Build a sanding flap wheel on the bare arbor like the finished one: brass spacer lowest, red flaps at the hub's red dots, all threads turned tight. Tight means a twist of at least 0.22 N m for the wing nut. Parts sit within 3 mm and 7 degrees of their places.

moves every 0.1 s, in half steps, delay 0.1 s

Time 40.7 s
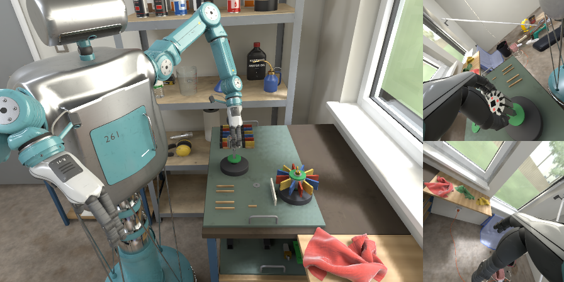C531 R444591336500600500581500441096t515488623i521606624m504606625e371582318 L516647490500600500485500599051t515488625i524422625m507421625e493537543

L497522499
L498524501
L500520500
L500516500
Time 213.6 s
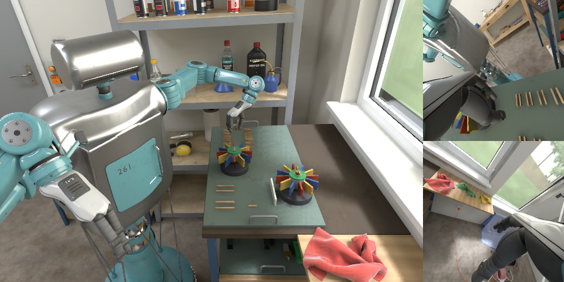C531 R444601336500600500581500441096t515488623i521606624m504606625e380597312 L520655530500600498589501545018t515477624i515431626m506457574e479594556

L509516581503562498500t500499500i500501500m500500501e519470492
L509516584502562499500m500500501e514474493
L509516584502562499500t500501500i500497500
L509518581502562499500
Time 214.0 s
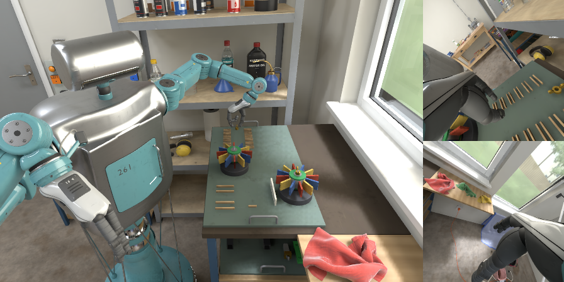C531 R444601336500600500581500441096t515488623i521606624m504606625e381597312 L522659547499600498600501501014t515474624i515434625m506457574e483587555

L508516582502562499500
L508516582503562498500
L507518575503556498500
L508522565502550499500
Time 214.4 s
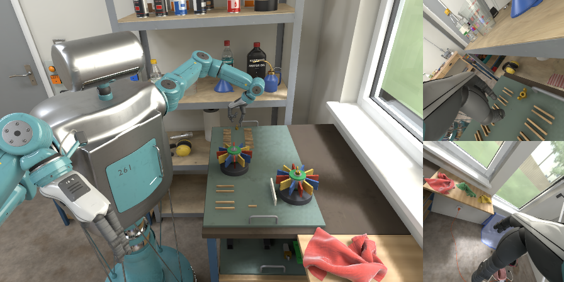C531 R444601336500600500581500441096t515488623i521606624m504606625e381597312 L524662565499600499590500457014t515474624i516432625m506457574e483585555

L505528550501538497500
L504530534501526497500
L502526518502514499500e498508501
L501520509
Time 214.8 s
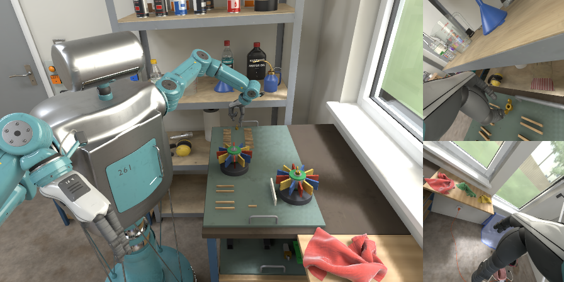C531 R444601336500600500581500441096t515488623i521606624m504606625e381597312 L525668576500600499574500433014t515474624i516432625m506457574e482584555

L501512502
hold
hold
L500500500
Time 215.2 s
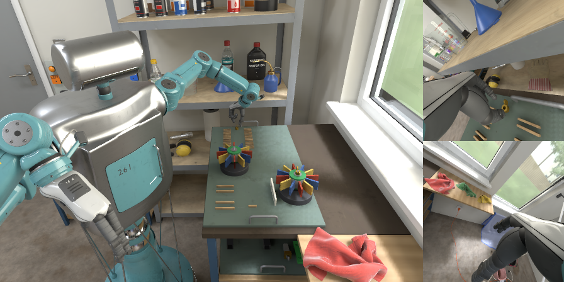C531 R444601336500600500581500441096t515488623i521606624m504606625e381597312 L526671577499600500573500431014t515474624i516432625m506457574e483585555

hold
L500500500500502500500
hold
hold
L500516500
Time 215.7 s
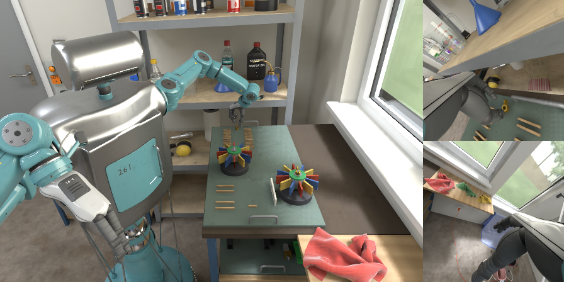C531 R444601336500600500581500441096t515488623i521606624m504606625e381597312 L526671577500600500572500431014t515474624i516432625m506457574e483585555

L500530500
L500534500
L500530500
L500522500
